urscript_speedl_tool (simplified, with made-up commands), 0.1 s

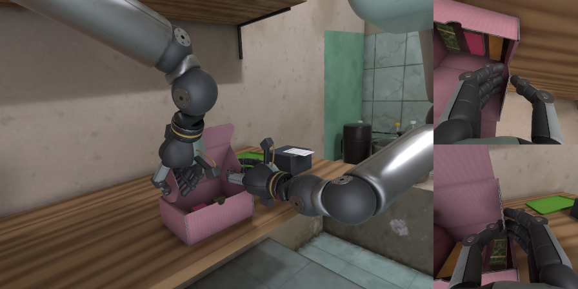R 28 223 644, -53 4 85, 85 6 53, 0, tips 0 -10 144, 23 5 145, 0 5 147, -23 7 146. L -113 208 537, -32 85 41, -73 5 -68, 11, tips 0 17 145, 23 -11 146, 0 -12 146, -23 -13 147. Base. Camera 332, -2 22 97, 100 9 0

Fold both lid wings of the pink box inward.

right: speedl(in_tool([0.000, 0.000, 0.000, 0.00, 0.00, 0.00]), a=5)
right: rq_move(255)
right: set_thumb([0.000, 0.000, 0.000])
right: set_index([0.000, 0.000, 0.000])
right: set_middle([0.000, 0.000, 0.000])
right: set_ring([0.000, 0.000, 0.000])
left: speedl(in_tool([0.000, 0.027, -0.039, 0.00, 0.00, 0.00]), a=5)
left: rq_move(185)
left: set_thumb([0.000, 0.038, -0.001])
left: set_index([0.000, -0.043, 0.000])
left: set_middle([0.000, -0.035, -0.001])
left: set_ring([0.000, -0.026, -0.005])
set_base([0.000, 0.000, 0.00])
